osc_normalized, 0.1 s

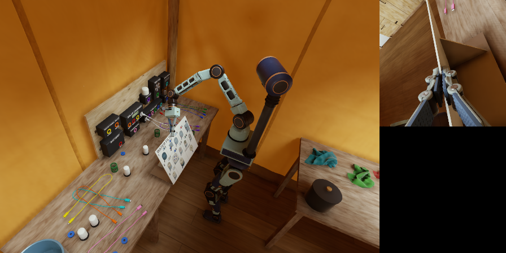R 450 219 265, -36 67 -65, 87 -1 -49, 2. Base. Camera -12 1140 1271, 26 -70 -67, -90 -42 9

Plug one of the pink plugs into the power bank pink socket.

[0.000, 0.001, -0.009, 0.000, 0.000, 0.000, 1.00, 0.000, 0.000, 0.000]
